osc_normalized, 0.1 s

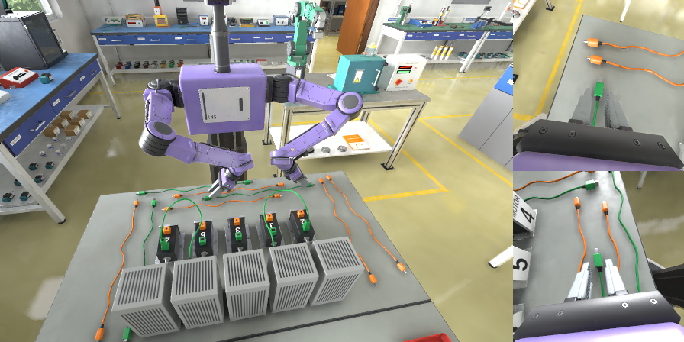R 300 -91 38, 1 -65 -76, -100 -1 0, 27. L 289 338 37, -2 66 -75, 100 3 0, 27. Base. Camera 1016 -43 787, -73 15 -66, 18 98 2

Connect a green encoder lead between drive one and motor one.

[0.000, -0.020, -0.025, -0.034, 0.000, -0.004, 0.43, 0.000, 0.023, -0.020, 0.031, -0.001, 0.002, 0.43, 0.000, 0.000, 0.000]
